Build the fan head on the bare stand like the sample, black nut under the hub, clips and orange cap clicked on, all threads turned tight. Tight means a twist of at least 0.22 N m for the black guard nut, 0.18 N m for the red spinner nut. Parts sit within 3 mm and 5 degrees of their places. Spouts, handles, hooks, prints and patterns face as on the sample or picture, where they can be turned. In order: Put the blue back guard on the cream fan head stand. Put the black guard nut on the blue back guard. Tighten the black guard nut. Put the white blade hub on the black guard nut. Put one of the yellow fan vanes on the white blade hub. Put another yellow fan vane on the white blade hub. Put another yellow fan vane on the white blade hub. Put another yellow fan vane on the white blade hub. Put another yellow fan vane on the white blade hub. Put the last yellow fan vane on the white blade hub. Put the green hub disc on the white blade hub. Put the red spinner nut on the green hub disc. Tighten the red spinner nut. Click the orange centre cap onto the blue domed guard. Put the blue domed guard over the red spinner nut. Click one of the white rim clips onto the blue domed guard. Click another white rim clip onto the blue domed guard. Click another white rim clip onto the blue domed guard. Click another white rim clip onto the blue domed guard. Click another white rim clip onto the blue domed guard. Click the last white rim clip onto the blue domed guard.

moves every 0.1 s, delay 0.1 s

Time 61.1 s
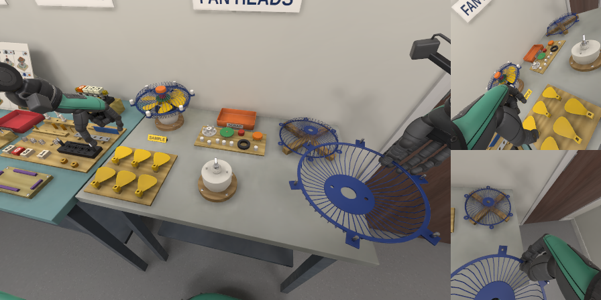C546 R581574316457589486572544553000t515543624i521552626m505552624r488547621l472550609e620552239 L416584351500600500439500421040t515491624i515415625m506457574r490460566l478461560e373530254 E513542

R456501524500495501500e483495538
R456501524500496501500e481493537
R456502524500496501500e479492535
R456502523500495501500e474496535
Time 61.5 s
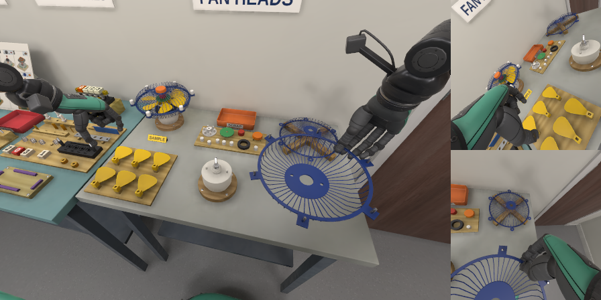C546 R561574327458589482568544558000t515543624i521552626m505552624r488547621l472550609e613549256 L416584351500600500439500421040t515491624i515415625m506457574r490460566l478461560e373530254 E513542

R456502523500495501500e470499534
R456502523500495501500e468499532
R456503524500495501500
R456503524500496500500
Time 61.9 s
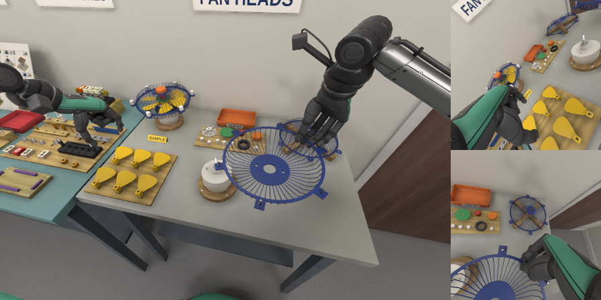C546 R542576338459589478563545563000t515543624i521552626m505552624r488547621l472550609e600548271 L416584351500600500439500421040t515491624i515415625m506457574r490460566l478461560e373530254 E513542

R455504524500496500500
R456504523501496501500
R459505521501496501500t507544471m500490495r501496498
R464506520500496501500
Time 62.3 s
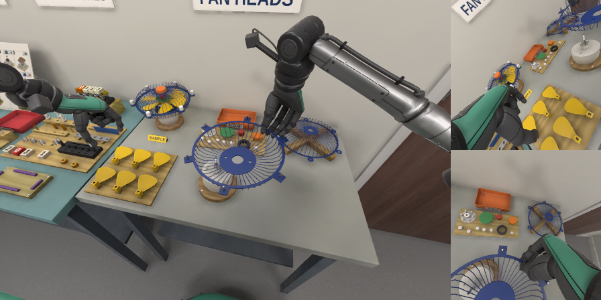C546 R520578349461589475559545568000t515543624i521552626m505552624r488547621l472550609e579547285 L416584351500600500439500421040t515491624i515415625m506457574r490460566l478461560e373530254 E513542

R473506515500497501500
R483506509
R493503504
R498501501
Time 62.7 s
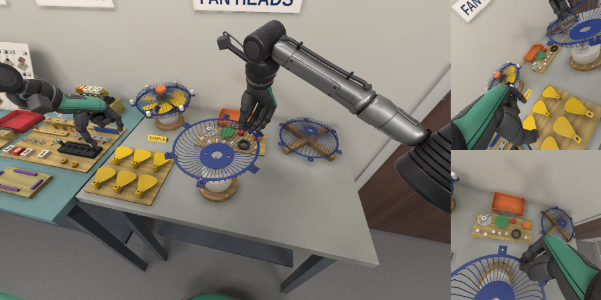C546 R510581355462588473556545570000t516542624i521552626m506552624r488547621l472550609e571546288 L416584351500600500439500421040t515491624i515415625m506457574r490460566l478461560e373530254 E513542

hold
hold
R501499500500499500500
hold
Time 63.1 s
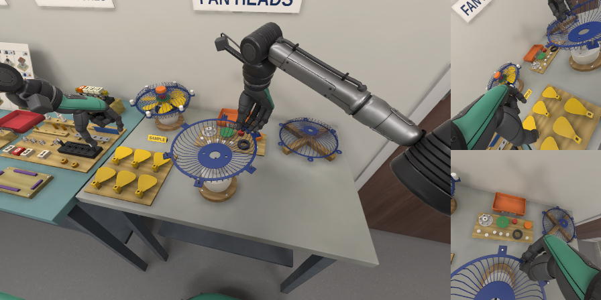C546 R509581355461588474556545570000t516542624i521552626m506552624r488547621l472550609e570546288 L416584351500600500439500421040t515491624i515415625m506457574r490460566l478461560e373530254 E513542

hold
hold
hold
R501506501499500501500e501500500
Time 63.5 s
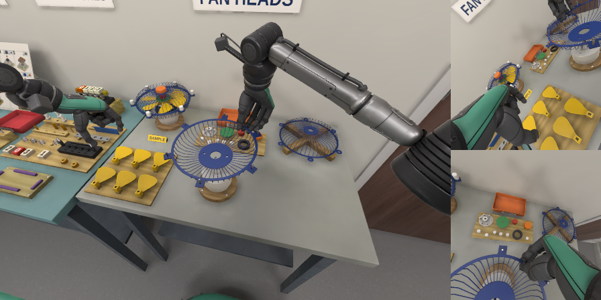C546 R510581355462589474556545570000t516542624i521552626m506552624r488547621l472550609e570546288 L416584351500600500439500421040t515491624i515415625m506457574r490460566l478461560e373530254 E513542

R501514502499500502500e502503499
R501518502
R501519501499500501500
R501519500
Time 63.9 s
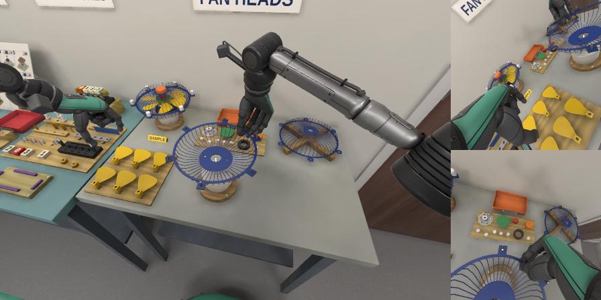C546 R510587356461588473555546570000t516542624i521552626m506552624r488547621l472550609e571549287 L416584351500600500439500421040t515491624i515415625m506457574r490460566l478461560e373530254 E513542

R500516499
R500509499
hold
hold
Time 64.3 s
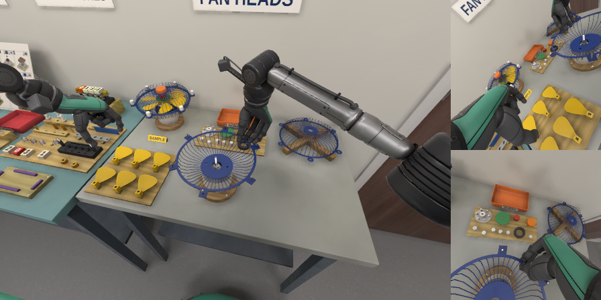C546 R510593356461588473555546570000t516542624i521552626m506552624r488547621l472550609e571551286 L416584351500600500439500421040t515491624i515415625m506457574r490460566l478461560e373530254 E513542

hold
hold
hold
hold
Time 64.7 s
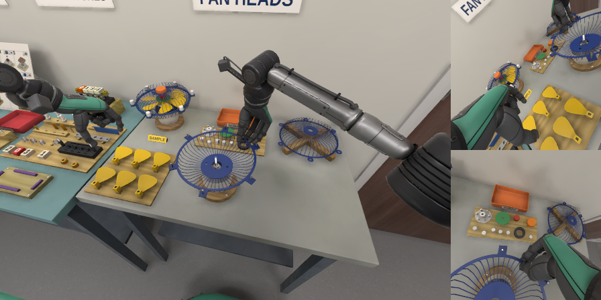C546 R510593356461588473555546570000t516542624i521552626m506552624r488547621l472550609e571551287 L416584351500600500439500421040t515491624i515415625m506457574r490460566l478461560e373530254 E513542

hold
hold
R499501499
R499503499
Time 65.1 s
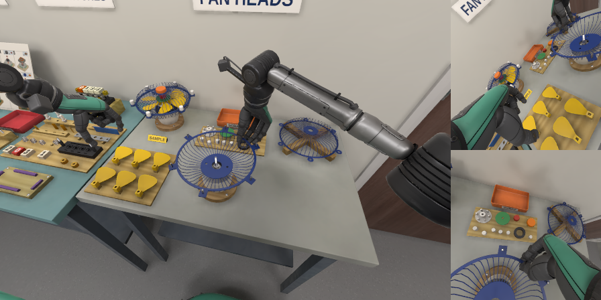C546 R510593356461588473555546570000t516542624i521552626m506552624r488547621l472550609e571551287 L416584351500600500439500421040t515491624i515415625m506457574r490460566l478461560e373530254 E513542

R500505500
R501505500t507544471m499489494
R500505500500499500500
R500505500
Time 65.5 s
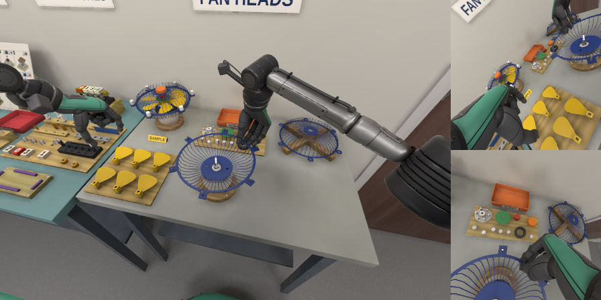C546 R510596356461588473555546570000t516543624i521553626m505552624r488547621l472550609e571552286 L416584351500600500439500421040t515491624i515415625m506457574r490460566l478461560e373530254 E513542

R500505500i497469481m500491495
R500505500499499501500
R499505500
R500504500500499500500m502494497
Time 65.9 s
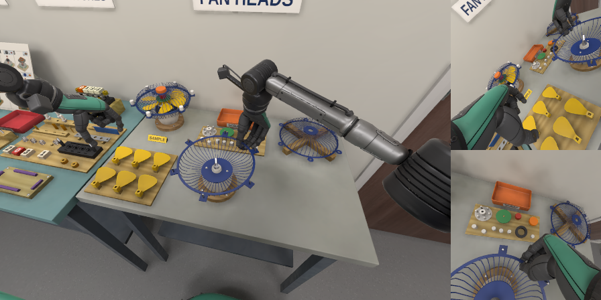C546 R509598356461588472553547571000t516543624i521553626m502551624r488547621l472550609e570553286 L416584351500600500439500421040t515491624i515415625m506457574r490460566l478461560e373530254 E513542

R500502500
hold
Rm501492496
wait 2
Rt506540475i497472484m501493496r501497499
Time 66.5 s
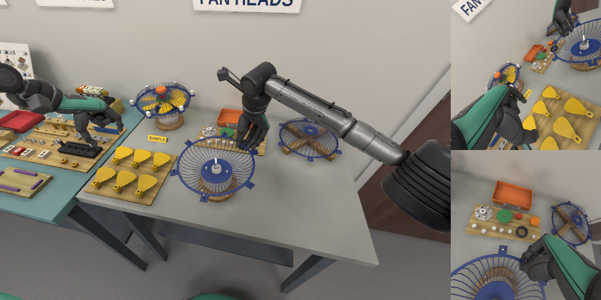C546 R509599356461588472553546571000t516542624i521552626m504552624r488547621l472550609e570554286 L416584351500600500439500421040t515491624i515415625m506457574r490460566l478461560e373530254 E513542

Rt502520491i498486494m500497498r500499499
Rt500499500i500501500m499500500r500500499
Rm500501500r500501500l500501500
Rt501499500i501502500m500502500r500502500l500502500
Rt500499499i500502500m500503500r500503500l500503500
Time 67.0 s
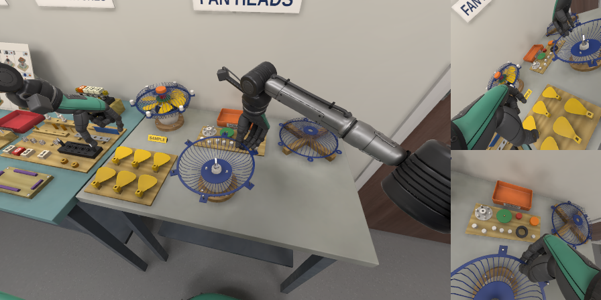C546 R509599356461588472553546571000t516539624i521555626m504553624r488548621l472551609e570554286 L416584351500600500439500421040t515491624i515415625m506457574r490460566l478461560e373530254 E513542

Rt500497499i500504499m500504500r500504500l500505500
Rt500490500i500508500m500510501r500513500l500511500
Rt500486500i500513500m500515501r500517501l500514500
Rm500512501l500512500
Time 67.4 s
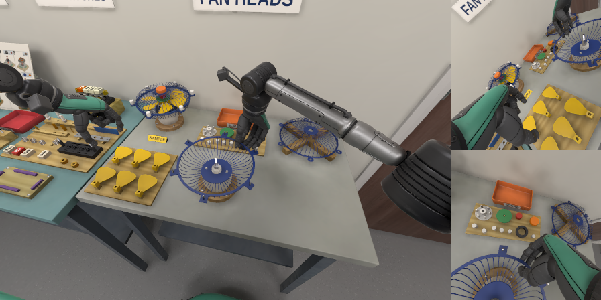C546 R509599356461588472553546571013t516533624i521561626m504561624r488557621l472560609e570554286 L416584351500600500439500421040t515491624i515415625m506457574r490460566l478461560e373530254 E513542

Rm500506501r500509500l500509500
Rr500504500
Rt499499501l501503500
hold
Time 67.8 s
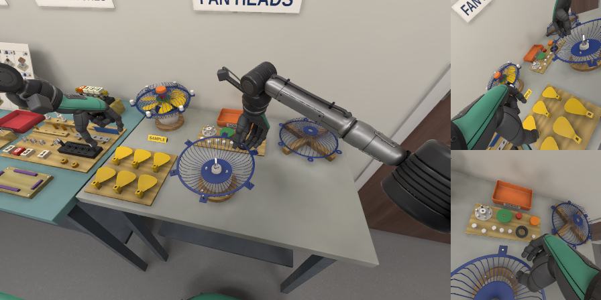C546 R509599356461588472553546571030t515524624i521569626m504570626r488569622l472571609e570554286 L416584351500600500439500421040t515491624i515415625m506457574r490460566l478461560e373530254 E513542

hold
hold
R500490499 L506493502
R502480498500499500500 L514487504500499500500
R511474493502495498500 L527484507500498500500
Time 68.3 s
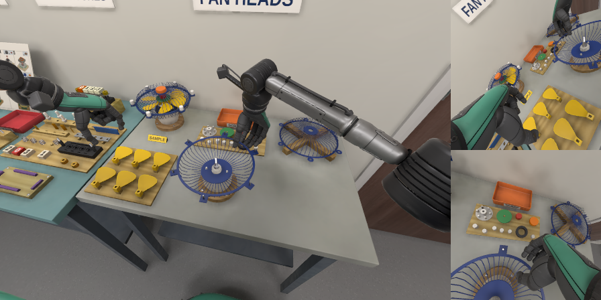C546 R510595356461588472553546571030t515524625i521569626m504570626r488570622l473572609e571552286 L419581352500600500439500420040t515491624i515415625m506457574r490460566l478461560e373530256 E513542

R521473485504490496500 L540483511500497500500
R532478477506485494500e541492487 L549485513500497500500
R540484471507481493500 L554488515500496500500
R544488469508480493500 L555491515500496500500
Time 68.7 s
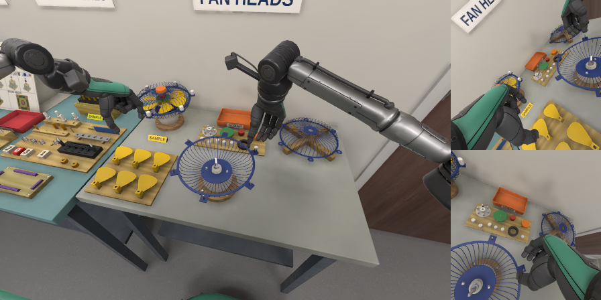C546 R520586348473592473543537583030t515524625i521569626m504570626r488570622l473572609e581549283 L435576357500600500443500418040t515491624i515415625m506457574r490460566l478461560e375532265 E513542

R544491468508479493500 L555493515501496500500
R544493467509479494500 L555496515501496500500
R544495467510479495500 L555498516500496500500e528507542
R545496467510479495500 L555501516500496500500e531505540
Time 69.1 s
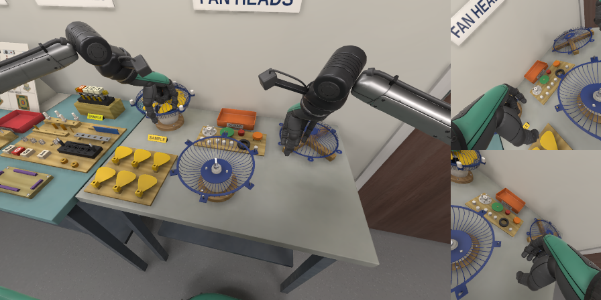C546 R540582335489598482518520596030t515524625i521569626m504570626r488570622l473572609e603549269 L460573363501600500448500415040t515491624i515415625m506457574r490460566l478461560e384537283 E513542

R544497467510480496500 L555505515501496500500e535505538
R540501470509482498500 L554510515501496500500
R535501475508484499500 L553512515501496500500
R525504482505489499500 L551518514501496500500
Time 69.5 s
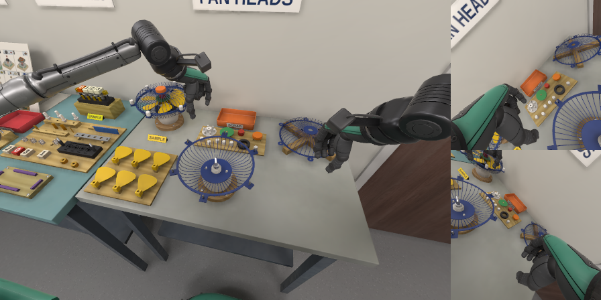C546 R560582321499600497487503599030t515524625i521569626m504570626r488570622l473572609e623545236 L486577371500600500454500411040t515491624i515415625m506457574r490460566l478461560e404541303 E513542

R516506489503493499500 L549524514501497500500
R507504495 L545531514500497500500
R502501499500499500500 L540537513500497499500
L533544510501497499500e532515508
